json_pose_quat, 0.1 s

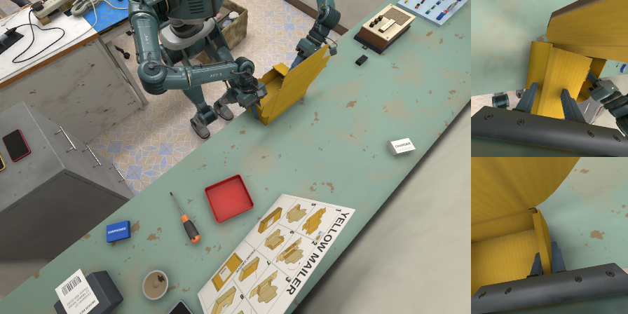R 542 -117 819, 45 -2 -89, -3 -100 0, 9. L 520 109 888, -1 -58 -81, -4 -81 58, 46. Base. Camera 868 -527 1576, -30 26 -92, 68 74 -2
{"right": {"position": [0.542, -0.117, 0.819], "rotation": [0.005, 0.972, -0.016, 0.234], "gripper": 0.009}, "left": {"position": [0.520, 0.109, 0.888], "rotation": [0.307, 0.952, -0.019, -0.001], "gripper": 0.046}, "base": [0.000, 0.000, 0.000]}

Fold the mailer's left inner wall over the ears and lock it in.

{"right": {"position": [0.543, -0.119, 0.804], "rotation": [0.006, 0.970, -0.017, 0.243], "gripper": 0.007}, "left": {"position": [0.521, 0.109, 0.882], "rotation": [0.277, 0.961, -0.016, 0.004], "gripper": 0.042}}
